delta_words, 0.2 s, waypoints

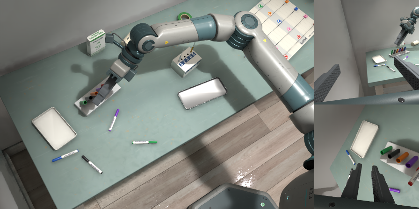R -39 1011 487, -48 75 -46, 31 64 70, 24. L 18 906 -51, -52 9 85, 85 4 52, 128. Camera 1133, 14 89 43, 99 -15 0

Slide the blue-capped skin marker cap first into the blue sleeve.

R left 24 down 14 near 57 tipaway 14 ccw 15 tipleft 13 open 5 L right 0 tipaway 0
